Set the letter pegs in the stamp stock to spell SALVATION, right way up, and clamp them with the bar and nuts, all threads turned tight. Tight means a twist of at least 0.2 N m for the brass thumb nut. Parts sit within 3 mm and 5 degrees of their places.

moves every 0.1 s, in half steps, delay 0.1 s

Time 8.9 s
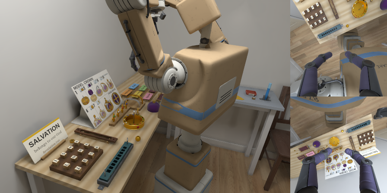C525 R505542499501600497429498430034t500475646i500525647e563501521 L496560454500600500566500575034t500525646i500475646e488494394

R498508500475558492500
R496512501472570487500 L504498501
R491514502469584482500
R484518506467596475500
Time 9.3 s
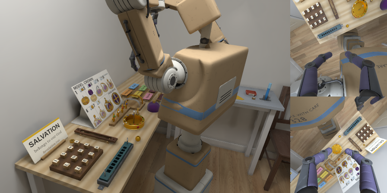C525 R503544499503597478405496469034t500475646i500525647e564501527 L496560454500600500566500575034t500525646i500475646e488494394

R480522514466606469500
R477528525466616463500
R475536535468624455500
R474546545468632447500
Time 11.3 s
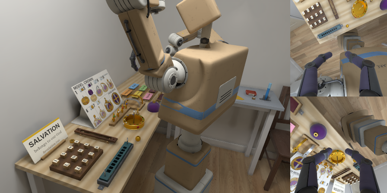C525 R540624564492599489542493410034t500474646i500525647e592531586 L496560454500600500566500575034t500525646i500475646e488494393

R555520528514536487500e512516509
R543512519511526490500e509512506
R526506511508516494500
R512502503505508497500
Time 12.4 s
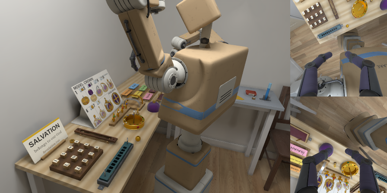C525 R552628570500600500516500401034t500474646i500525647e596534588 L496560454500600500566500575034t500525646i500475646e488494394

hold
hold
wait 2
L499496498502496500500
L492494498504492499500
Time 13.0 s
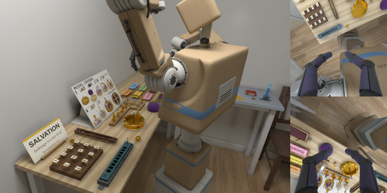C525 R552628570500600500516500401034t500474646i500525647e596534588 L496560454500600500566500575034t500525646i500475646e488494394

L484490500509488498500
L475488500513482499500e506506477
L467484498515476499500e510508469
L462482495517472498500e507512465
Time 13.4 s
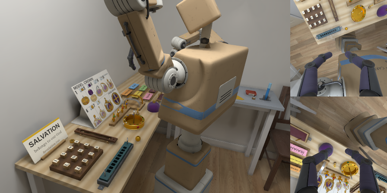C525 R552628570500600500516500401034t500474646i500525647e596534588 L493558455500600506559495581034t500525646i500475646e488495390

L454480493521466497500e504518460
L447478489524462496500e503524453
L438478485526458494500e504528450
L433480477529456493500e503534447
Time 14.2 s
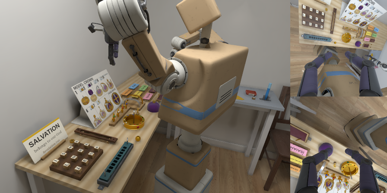C525 R552628570500600500516500401034t500474646i500525647e596534588 L467551450499591541503459591034t500525646i500475646e488508369

L420520456530450477500e487568452
L426532459527454474500e483570461
L427546463526454469500e477574468
L433562471523458466500e471578474
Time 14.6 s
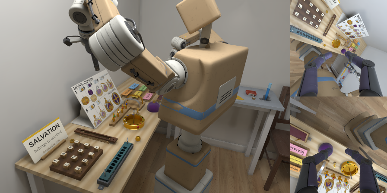C525 R552628570500600500516500401034t500474646i500525647e596535588 L448556441497579562460443572034t500525646i500475646e484527357

L441576481517462465500e465578483
L450586492513466464500e462576495
L462594505507470463500e458572504
L473602518503476462500e453568513
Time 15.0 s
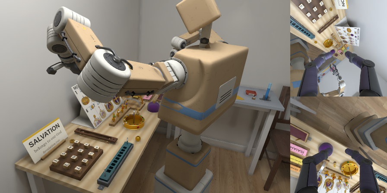C525 R552628569500600500516500401034t500474646i500525647e596535588 L437570438500571570432448552034t500525646i500475646e478539355

L483602529496482464500e447562524
L491606537492484467500e444556536
L499600539484488471500e447546540
L505594538479492476500e447536547
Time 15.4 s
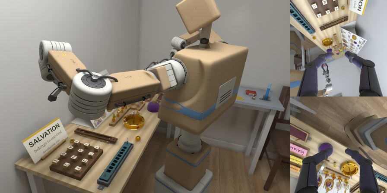C525 R552628570500600500516500401034t500474646i500525647e596535588 L432593444509571570414470541034t500525646i500475646e468553360

L510592533476494480500e453528550
L512584528473496485500e454518553
Re497500497 L509578521469496490500e455504557
L505568512466498496500e459492556
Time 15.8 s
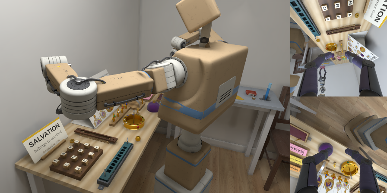C525 R552628570500600500516500401034t500474646i500525647e596534588 L433613451518579558409491541034t500525646i500475646e458558370

L500560500465498500500e464488555
L494550490465498502500e468484556
L488540483466496506500e473478549
L483532475467496510500e479476544
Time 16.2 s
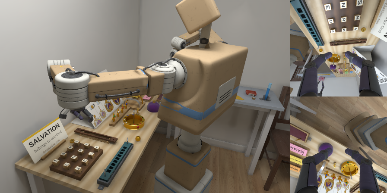C525 R552628570500600500516500401034t500474646i500525647e596534588 L432628450518592535408503540034t500525646i500475646e450555384

L480522470469496511500e482476539
L479514470472496512500e487474538
L475508469474498514500e489474536
L476502471478498513500e492474533
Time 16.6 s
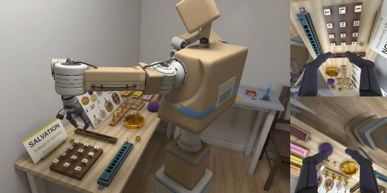C525 R552628570500600500516500401034t500474646i500525647e596534588 L427633445511598517407504536034t500525646i500475646e448551389

L478498472481496512500e493482527
L481494477485496509500e495486519
L486494482488498507500e496488517
L493494488492498506500e497492514
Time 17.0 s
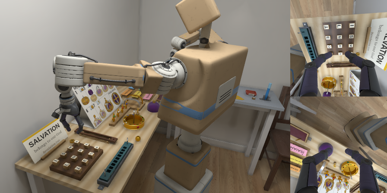C525 R552628570500600500516500401034t500474646i500525647e596534588 L421634439503600504406501534034t500525646i500475646e447547393

L499496494e498496510
Le498496510
hold
hold
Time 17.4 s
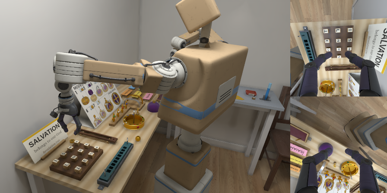C525 R552628570500600500516500401034t500474646i500525647e596534588 L420633437500600500406500533034t500525646i500475646e447546394

L502506499500500500500
L503516495
L503534495
L505554497
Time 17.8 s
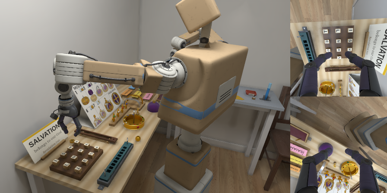C525 R552628570500600500516500401034t500474646i500525647e596534588 L420636437500600500406500533034t500525646i500475646e447547394

L502570500
L502582500
L502582499
L504576499
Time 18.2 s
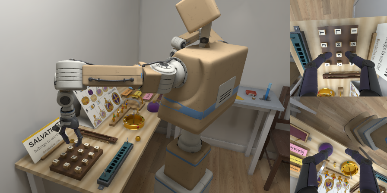C525 R552628570500600500516500401034t500474646i500525647e596534588 L420655436501600500406501533034t500525646i500475646e445555398

L504556499
L502536499
L502518499
hold
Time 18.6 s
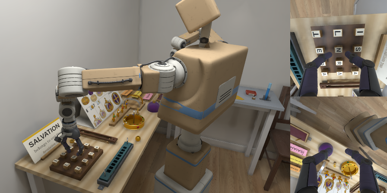C525 R552628570500600500516500401034t500474646i500525647e596534588 L420664436500600500406500533034t500525646i500475646e444560400

hold
hold
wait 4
L502508499
L501522496t500495500i500505500
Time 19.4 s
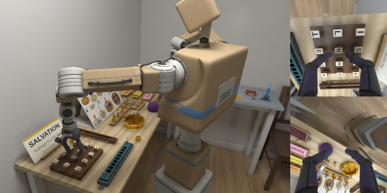C525 R552628570500600500516500401034t500474646i500525647e596534588 L420664436500600500406500533034t500525646i500475646e444560400

L501530496
L503528497t500495500
L504516499t500496500i500505500
L504502501t500495498i500507498
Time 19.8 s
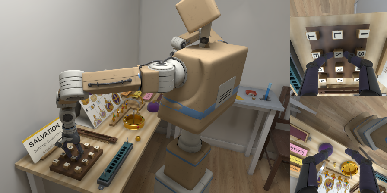C525 R552628570500600500516500401034t500474646i500525647e596534588 L420671436500600500406500533025t500520646i500479647e444564402

L502492500t500484494i500523491
L502482500t500475487i500536480
L502458499t500473486i500539477
L506434501t500473486
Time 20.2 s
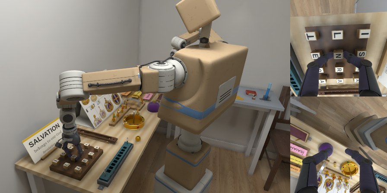C525 R552628570500600500516500401034t500474646i500525647e596534588 L420670436500600500406500533020t500518645i500481646e444564402

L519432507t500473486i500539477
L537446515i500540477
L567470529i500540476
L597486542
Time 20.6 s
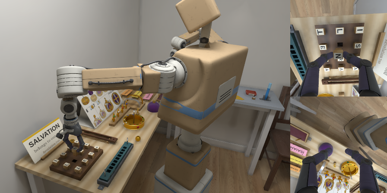C525 R552628570500600500516500401034t500474646i500525647e596534588 L425657438500600501406499533019t500517645i500481646e445557397

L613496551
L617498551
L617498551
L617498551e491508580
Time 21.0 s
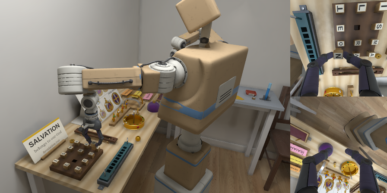C525 R552628570500600500516500401034t500474646i500525647e596534588 L445656447499600500406499533019t500517645i500482646e444558401

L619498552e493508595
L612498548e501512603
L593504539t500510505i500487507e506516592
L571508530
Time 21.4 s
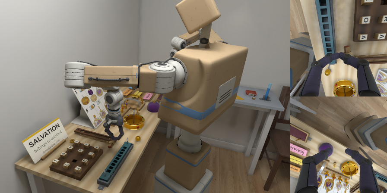C525 R552628570500600500516500401034t500474646i500525647e596534588 L469657457499600500406499533000t500507641i500496640e443560420

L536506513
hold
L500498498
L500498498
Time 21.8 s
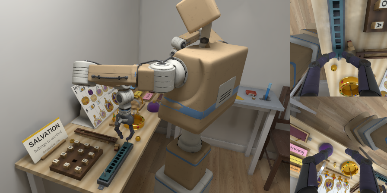C525 R552628570500600500516500401034t500474646i500525647e596534588 L479658461500600500406500533015t500516646i500484647e445563430

hold
L498498500500504500500t500509500i500492500
L491498504500520500500t500519500i500481500
L477496509500540500500
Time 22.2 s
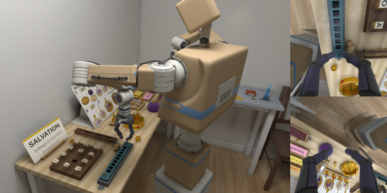C525 R552628570500600500516500401034t500474646i500525647e596534588 L478658461500600500406500534020t500518646i500482647e445563430

L461496517500566500500
L454498522500586500500
L458500519500598500500
L472504512502602500500e501488504
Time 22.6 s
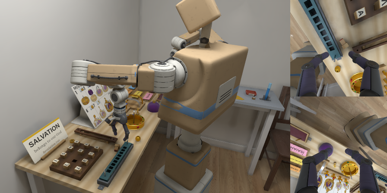C525 R552628570500600500516500401034t500474646i500525647e596534588 L471658465500600500429501571053t500535646i500465647e444561428

L491512504502600500500
L498522500502596500500
L502530499500582500500
L502532499500560502500
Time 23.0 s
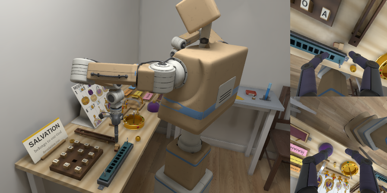C525 R552628570500600500516500401034t500474646i500525647e596534588 L467661467501600500495500600054t500535646i500465647e444561429

L502524499500534500500
L500514498
hold
hold
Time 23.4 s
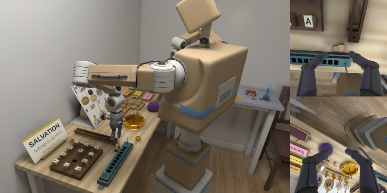C525 R552628570500600500516500401034t500474646i500525647e596534588 L467667467501600499523501597054t500535646i500465647e445564431

hold
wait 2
L501498496
hold
hold
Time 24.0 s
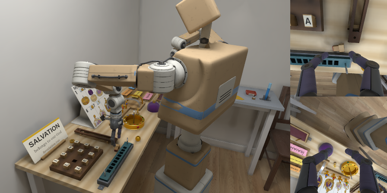C525 R552628570500600500516500401034t500474646i500525647e596534588 L467667467500600500523500597054t500535646i500465647e445564431

hold
L500508498
L501522496
L501540496502498500500
L503550497
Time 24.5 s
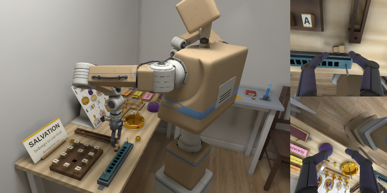C525 R552628570500600500516500401034t500474646i500525647e596534588 L467669466501600499522501597054t500535646i500465647e445566431

L503544497500498502500
L502530499t500494500i500505500
Lt500490500
L500502498502500500500t500495500i500505500
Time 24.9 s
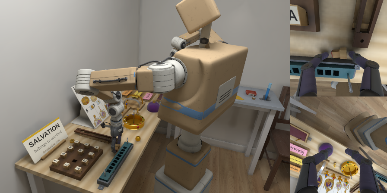C525 R552628570500600500516500401034t500474646i500525647e596534588 L467679466500600499521501598052t500534646i500466647e446572432

Lt500495500i500505500
Lt500498500i500505500
Li500505500
Lt500498499i500504499
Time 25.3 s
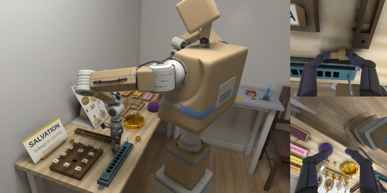C525 R552628570500600500516500401034t500474646i500525647e596534588 L467679466500600500521500598040t500527646i500470647e446573432

Lt500494498i500510497
Lt500489497i500516496
L502498499t500489497i500516496
Lt500489497
Lt500489497i500516496
L502496499
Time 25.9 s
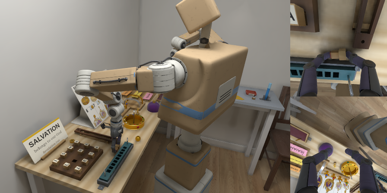C525 R552628570500600500516500401034t500474646i500525647e596534588 L467679466500600500521500598037t500526646i500472646e446573432

L500490498
L499484498
L490482491500504500500
L477486484500508500500
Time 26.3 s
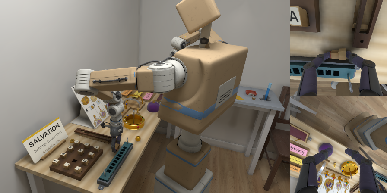C525 R552628570500600500516500401034t500474646i500525647e596534588 L467677466500600500521500598037t500526646i500472646e446572431

L465492477500514500500
L457498473500516500500e495498464
L465506477500514500500
L475512484500508500500
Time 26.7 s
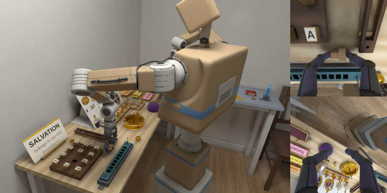C525 R552628570500600500516500401034t500474646i500525647e596534588 L459677462500600500531500595037t500526646i500472646e445570425

L490510491500504500500
L499506498t500492498i500512498
L502502499t500497499i500504499
Lt500501500i500499500
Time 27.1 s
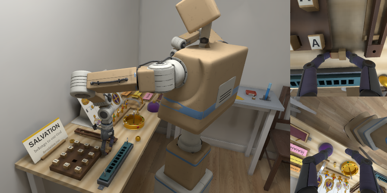C525 R552628570500600500516500401034t500474646i500525647e596534588 L457679460500600500534500594038t500526646i500472646e445571423

Lt500503500i500497500
Lt500505500i500496500
Lt500508500i500494500
Lt500506500i500497500
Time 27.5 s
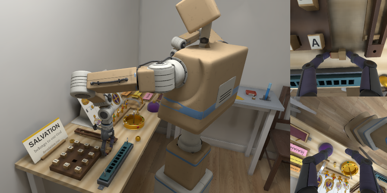C525 R552628570500600500516500401034t500474646i500525647e596534588 L457679460500600500534500594046t500530646i500468646e445571423

Lt500503500
hold
L500492498
L502484500500498500500
L504458509500490500500
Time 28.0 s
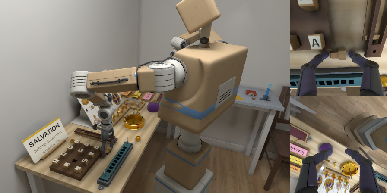C525 R552628570500600500516500401034t500474646i500525647e596534588 L457679460500600500534500594052t500535646i500466646e444571423

L506438518500478500500t500495500i500505500
L506442516500446500500
L504460509500416500500i500505500
L501480502500398500500t500496500i500505500
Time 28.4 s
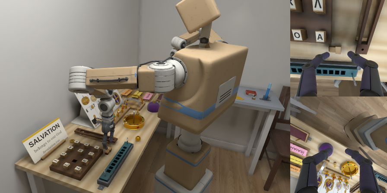C525 R552628570500600500516500401034t500474646i500525647e596534588 L458668463500600500506500600044t500530646i500469647e444566422

L502492499500390500500t500498500
L503498497498386500500t500494499i500509498e501510502
L502498499500386500500t500498500i500503500
L502498500500396500500t500494499i500508498
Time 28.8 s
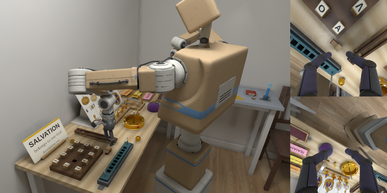C525 R552628570500600500516500401034t500474646i500525647e596534588 L458667463500600500440500580036t500527646i500475646e444567421

L502498499500412500500t500501501i500497501
L500498498500442500500
L500498498500472500500
L502496499500492500500
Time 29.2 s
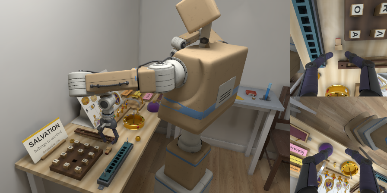C525 R552628570500600500516500401034t500474646i500525647e596534588 L457667463500600500405500530032t500525646i500476646e444569419

L502496499
hold
hold
L500510498500502500500
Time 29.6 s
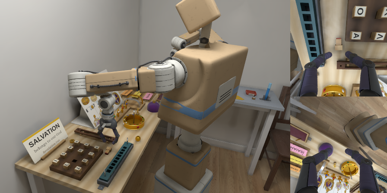C525 R552628570500600500516500401034t500474646i500525647e596534588 L457666463500600500404500526035t500526646i500474647e444569419

L501522496500504500500
L501540496500504500500
L499552496500504500500
L499546498
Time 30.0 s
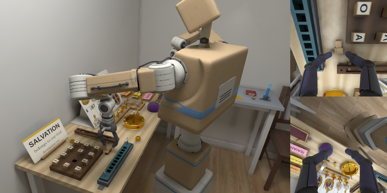C525 R552628570500600500516500401034t500474646i500525647e596534588 L457673463501600500404501528035t500526646i500474647e445572420

L500530498
L502514499
hold
hold
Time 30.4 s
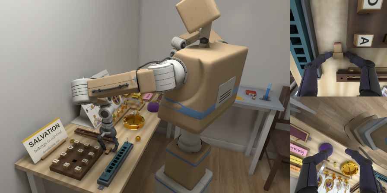C525 R552628570500600500516500401034t500474646i500525647e596534588 L457679463500600500404501529035t500526646i500474647e446577421

Lt500495500i500505500
hold
Lt500495500i500505500
Lt500495500i500505500
